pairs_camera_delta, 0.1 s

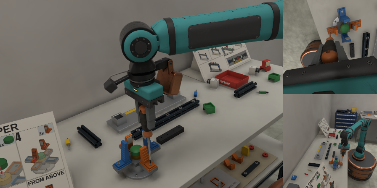R 14 75 709, 9 88 47, -59 -33 74, 31. Camera 620, -9 -88 -47

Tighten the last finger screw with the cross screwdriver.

position x=+0 y=-1 z=+0 rotation rx=-3.5 ry=-31.4 rz=-16.4 grip=-10
